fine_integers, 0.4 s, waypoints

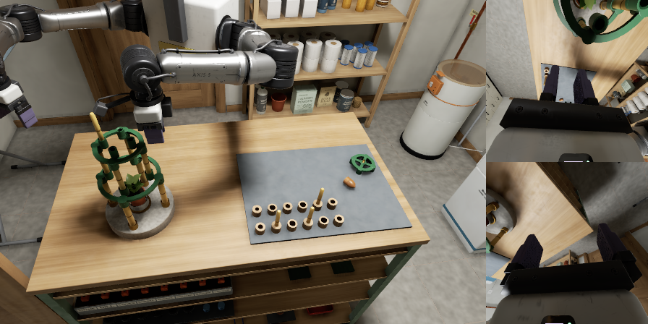R 619 -234 281, 0 0 -100, 0 -100 0, 94. L 581 230 361, 0 0 -100, -86 -52 0, 28. Base. Camera 1030 642 882, -63 -26 -73, -40 92 2
61949,-23415,28120,-31411,-1,-11,9400,58081,23003,36080,27333,-15444,9,2780,0,0,0

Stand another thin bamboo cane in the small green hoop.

61913,-23425,28123,-31417,1,-6,9400,54782,34764,27749,27337,-15427,-53,2780,-9,23,4
